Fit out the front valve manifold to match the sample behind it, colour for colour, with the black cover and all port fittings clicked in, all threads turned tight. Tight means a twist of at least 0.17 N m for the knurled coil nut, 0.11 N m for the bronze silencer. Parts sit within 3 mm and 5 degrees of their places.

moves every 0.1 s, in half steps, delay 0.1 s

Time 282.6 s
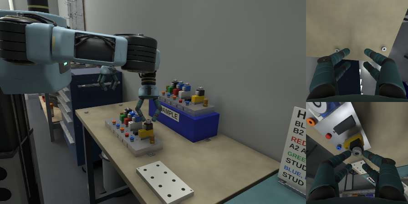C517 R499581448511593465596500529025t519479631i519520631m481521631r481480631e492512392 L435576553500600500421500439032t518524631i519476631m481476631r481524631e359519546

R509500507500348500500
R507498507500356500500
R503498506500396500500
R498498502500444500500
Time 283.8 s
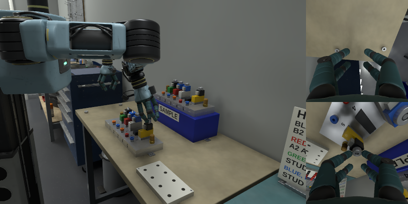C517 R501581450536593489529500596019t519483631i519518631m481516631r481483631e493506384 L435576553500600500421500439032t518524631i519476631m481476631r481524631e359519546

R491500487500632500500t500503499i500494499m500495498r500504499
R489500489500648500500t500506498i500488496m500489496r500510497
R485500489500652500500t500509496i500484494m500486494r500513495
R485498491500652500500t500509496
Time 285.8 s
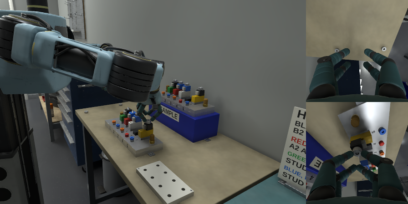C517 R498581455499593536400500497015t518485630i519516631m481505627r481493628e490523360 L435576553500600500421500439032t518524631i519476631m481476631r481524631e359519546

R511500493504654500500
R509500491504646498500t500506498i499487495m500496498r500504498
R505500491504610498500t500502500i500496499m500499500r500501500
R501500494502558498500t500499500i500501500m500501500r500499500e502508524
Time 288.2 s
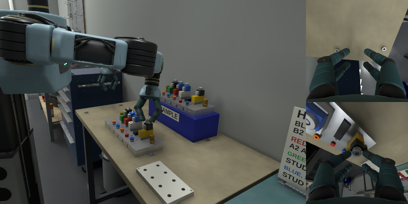C517 R497581448498593463600500495024t518480631i519520631m481520631r481480631e491515393 L435576553500600500421500439032t518524631i519476631m481476631r481524631e359519546

R514498501498348500500
R513498505500348500500
R509498507500348500500
R505498510500356500500
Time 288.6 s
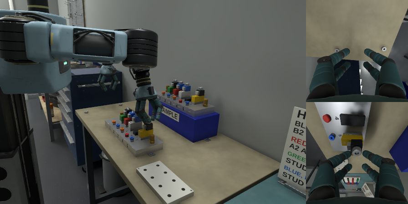C517 R501581449528593476566499575024t518480631i519520631m481520631r481480631e492509389 L435576553500600500421500439032t518524631i519476631m481476631r481524631e359519546

R503498506498396500500
hold
R498500500500480500500
hold
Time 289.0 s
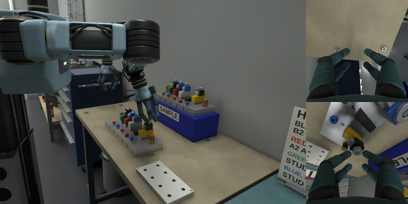C517 R501581451537593490526500597024t518480631i519520631m481520631r481480631e493506384 L435576553500600500421500439032t518524631i519476631m481476631r481524631e359519546

R498500498
hold
R500498496500498500500t500504500i500496500m500495500r500505500
R498498498500492500500
R498500496500518500500i500496500m500495500r500505500
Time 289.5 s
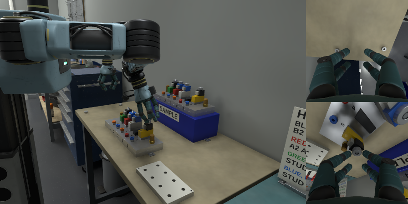C517 R501581451537593491525500597021t518482631i519519631m481518631r481482631e493506384 L435576553500600500421500439032t518524631i519476631m481476631r481524631e359519546

R497500492500568500500t501500500i500498499m500498499r500502499
R493500489500614500500t500504498i500492497m500494497r500507497
R491500487500640500500t500508497i500487495m500489495r500512495
R487500489500650500500t500509497i500485495m500488495r500512495
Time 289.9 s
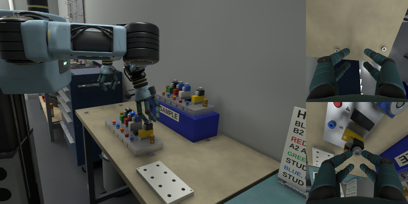C517 R501581449529593477561500579017t518483630i519517630m481512629r481488629e492509390 L435576553500600500421500439032t518524631i519476631m481476631r481524631e359519546

R485498491500652500500t500509497m500491497r500509497
R483500494500652500500t500510497
R481500496500652500500
R482500500500652498500
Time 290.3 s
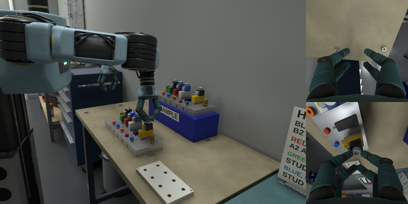C517 R498581448504593463599501513016t518484630i519516630m481506627r481494627e491514393 L435576553500600500421500439032t518524631i519476631m481476631r481524631e359519546

R484500504498654498500
R487502507500654500500
R491502509500654500500
R493502509500652500500t501507498i500485494
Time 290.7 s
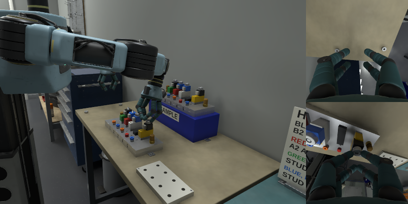C517 R495581449471593476564500423015t518485630i519516631m481506628r481494628e492519387 L435576553500600500421500439032t518524631i519476631m481476631r481524631e359519546

R495502511500652500500
R499502512500654500500
R503502512502654500500
R505500510502654502500
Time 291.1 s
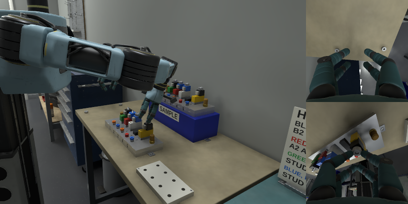C517 R494581452463593503492500400015t519484630i519516631m481506628r481494628e492522377 L435576553500600500421500439032t518524631i519476631m481476631r481524631e359519546

R509500507502654502500
R511500505502654502500
R512502503502654500500
R512502501502652500500
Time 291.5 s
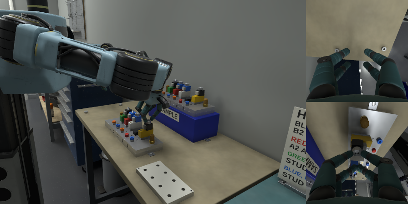C517 R496581455483593532411500455015t519484630i519516631m481506628r481494628e490523361 L435576553500600500421500439032t518524631i519476631m481476631r481524631e359519546

R512502497502652500500e497498486
R512502495502652500500
R511500491502652498500
R509500491502630498500t500504499i500493498m500497499r500502499
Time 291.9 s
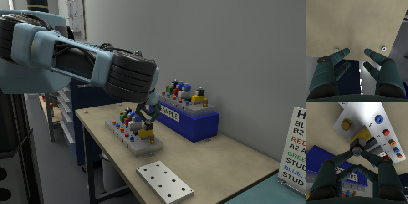C517 R499581455514593533409500541016t519484631i519516631m481506628r481494628e490524361 L435576553500600500421500439032t518524631i519476631m481476631r481524631e359518546

R505500491504588498500t500499500i500499500m500500499r500499500
R500500496502520498500t500498500i500502500m500502500r500498500
R494500501502446498500t500496500i500503500m500504500r500496500e500486480
R490500503500392498500r500497500
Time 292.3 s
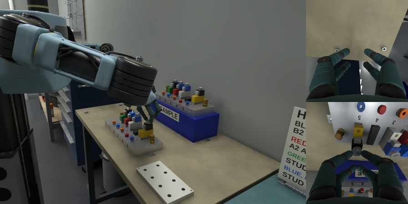C517 R500581454528593524436499577019t519482631i519518631m481507628r481492628e490526364 L435576553500600500421500439032t518524631i519476631m481476631r481524631e359518546

R486498503502364498500t500499500
R484496502502354500500m500504501r500496501
R484496502502352500500m500505501r500495501
R486496499502352500500m500507502r500493502
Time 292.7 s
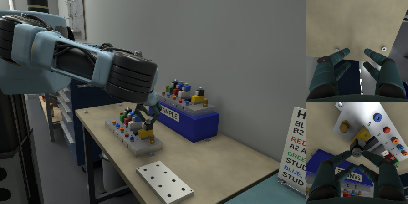C517 R498582455503593536400500509023t519480631i519520631m481512628r481488628e490522359 L435576553500600500421500439032t518524631i519476631m481476631r481524631e359519546

R485496495502352500500t500499500m500506502r500493502
R487496491502352502500m500505502
R487498489502352502500
R489498487502352502500m500502501r500498501
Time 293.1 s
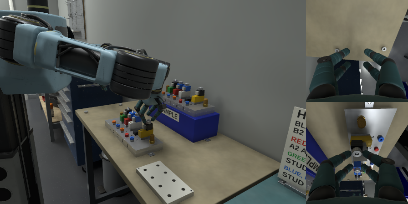C517 R495581454474593526428499430024t519480631i519520631m481518630r481481630e491522367 L435576553500600500421500439032t518524631i519476631m481476631r481524631e359519546

R493498487502352500500i500501500
R494498484502352500500m500501500
R498498484500352500500m500501500
R502498484500352500500
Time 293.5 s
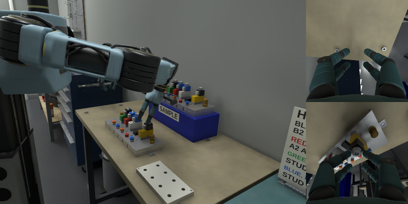C517 R494581451463593498506500400025t519479631i519521631m481520631r481480631e492521381 L435576553500600500421500439032t518524631i519476631m481476631r481524631e359519546

R505498485500352500500
R507498487500352498500
R509498489500354498500
R511498491500354498500
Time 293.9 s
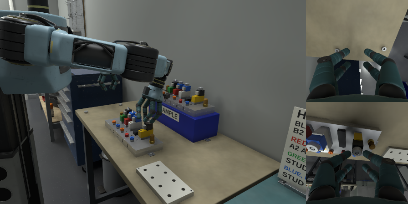C517 R495581449477593470580500440025t519479631i519521631m481521631r481480631e491517392 L435576553500600500421500439032t518524631i519476631m481476631r481524631e359519546

R513498493500352500500
R514500497500352500500
R512500501500352500500
R510500503500354500500
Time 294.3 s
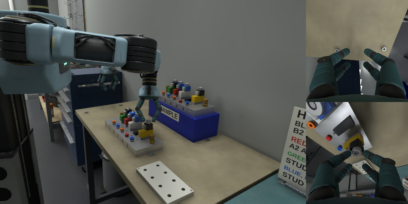C517 R498581448508593464598500522025t519479631i519521631m481521631r481480631e491513392 L435576553500600500421500439032t518524631i519476631m481476631r481524631e359519546

R511498505500354500500
R507498505500380500500
R502498504498426498500
R498498500500468500500
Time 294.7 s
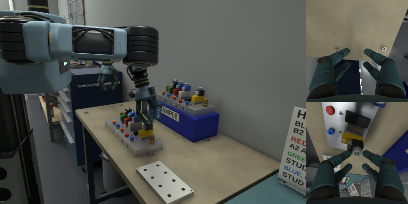C517 R501581449531593480554500584025t519479631i519521631m481521631r481480631e493508387 L435576553500600500421500439032t518524631i519476631m481476631r481524631e359519546

R498498500500490500500
hold
hold
R498500498500496500500t500504500i500495500m500495500r500505500
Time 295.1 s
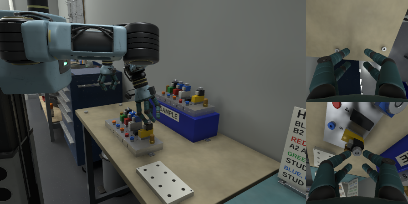C517 R501581450533593483546500589025t519479631i519521631m481521631r481480631e493507387 L435576553500600500421500439032t518524631i519476631m481476631r481524631e359519546

R498500498500498500500
R497500494500538500500t500504500i500495500r500505500
R493500491500588500500t500501500i500498499r500502499
R489500489500626500500t500504498i500492497m500494497r500507497
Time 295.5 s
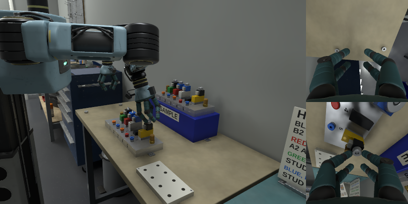C517 R501581450531593480555500584019t519483631i519518631m481516631r481485631e493508387 L435576553500600500421500439032t518524631i519476631m481476631r481524631e359519546

R487500491500642500500t500508497i500487495m500488495r500512495
R485500491500646500500t500509497i500485495m500488495r500513495
R483498496500646500500t500510497i500485495m500491497
R484500498500646500500m500494498
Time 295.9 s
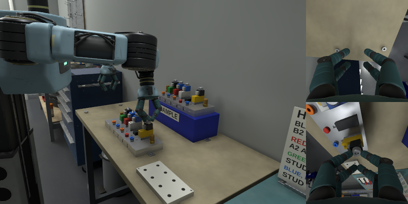C517 R498581448506593463598500517016t518484630i519516631m481507627r481494627e491513393 L435576553500600500421500439032t518524631i519476631m481476631r481524631e359519546

R484500502500646500500
R486500503500646500500i500485494
R486500505500646500500
R489500507498646500500
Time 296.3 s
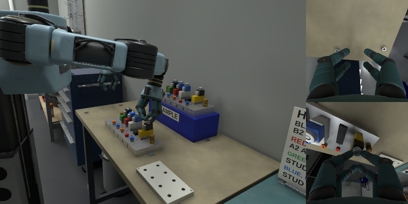C517 R495581449476593472578501437015t518485630i519516631m481507627r481494627e491517391 L435576553500600500421500439032t518524631i519476631m481476631r481524631e359519546

R493500511498646500500
R495500511500646500500
R497500510500648500500
R501500510502648500500
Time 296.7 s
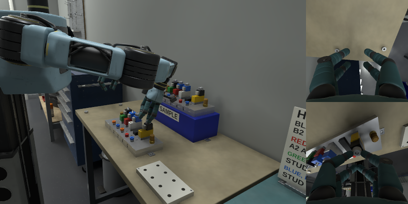C517 R494581452463593503493500400015t518484630i519516631m481507627r481494627e492522377 L435576553500600500421500439032t518524631i519476631m481476631r481524631e359519546

R505500510500648502500
R507500507502646502500
R509500507502646502500
R511500505502646500500
